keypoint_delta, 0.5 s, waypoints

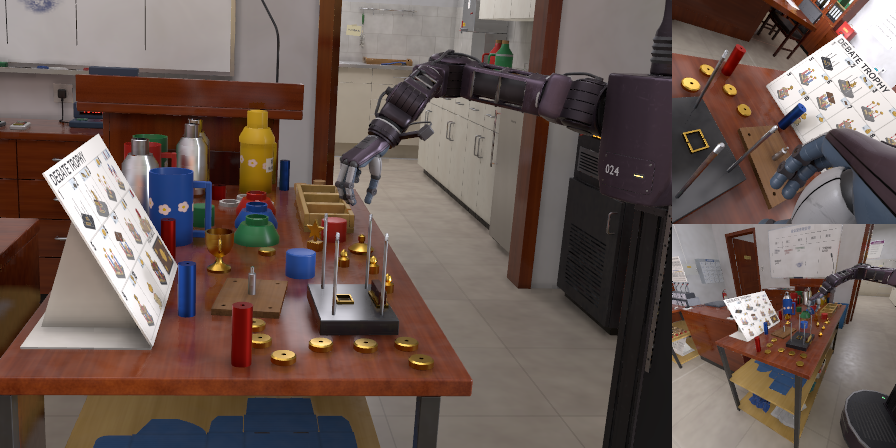R 59 304 1471, -2 100 -2, -85 -3 -53, 24, tips 13 21 105, 20 58 105, 5 58 105, -8 34 55, -18 33 50. Base. Camera 1245, 1 23 97, 100 -5 0

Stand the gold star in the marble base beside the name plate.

R445556687498499517511501488t500500500i500500500r500500500l500500500 B500500500
